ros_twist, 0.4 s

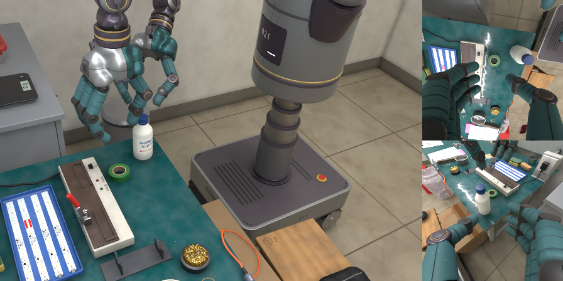R 670 19 142, 53 62 -58, 76 -65 0, 76, tips 0 -54 232, 37 51 234, 0 51 234, -37 51 234. L 819 197 201, 3 3 -100, -99 -13 -3, 70, tips 0 51 232, 37 -48 234, 0 -47 234, -37 -47 234. Camera 1103 1086 907, -43 -64 -63, -87 49 9

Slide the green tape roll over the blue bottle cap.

right_twist: {linear: {x: 0.015, y: -0.118, z: 0.106}, angular: {x: -0.26, y: 0.23, z: 0.02}}
right_gripper: {position: 0.076}
right_thumb: {thumb_x: 0.000, thumb_y: 0.000, thumb_z: 0.000}
right_index: {index_x: 0.000, index_y: 0.000, index_z: 0.000}
right_middle: {middle_x: 0.000, middle_y: 0.000, middle_z: 0.000}
right_ring: {ring_x: 0.000, ring_y: 0.000, ring_z: 0.000}
left_twist: {linear: {x: 0.028, y: 0.009, z: -0.067}, angular: {x: -0.06, y: -0.36, z: 2.10}}
left_gripper: {position: 0.070}
left_thumb: {thumb_x: 0.000, thumb_y: 0.000, thumb_z: 0.000}
left_index: {index_x: 0.000, index_y: 0.000, index_z: 0.000}
left_middle: {middle_x: 0.000, middle_y: 0.000, middle_z: 0.000}
left_ring: {ring_x: 0.000, ring_y: 0.000, ring_z: 0.000}
